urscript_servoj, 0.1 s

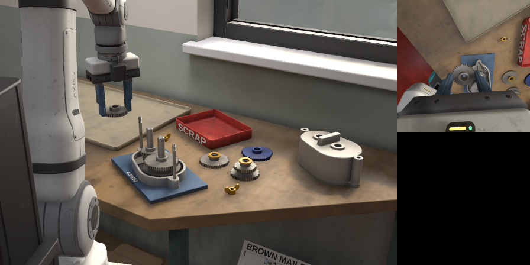R joints -6 7 113 0 59 -34, 487 49 148, 1 0 -100, 65 -76 0, 51. Torso joints 342. Camera -571 -337 573, 90 16 -40, 18 -98 0
servoj([-0.1115, 0.1291, 1.9662, 0.0041, 1.0378, -0.5946])
rq_move(136)
set_torso([0.342])

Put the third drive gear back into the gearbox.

servoj([-0.0309, 0.1116, 1.9765, 0.0003, 1.0465, -0.6734])
rq_move(159)
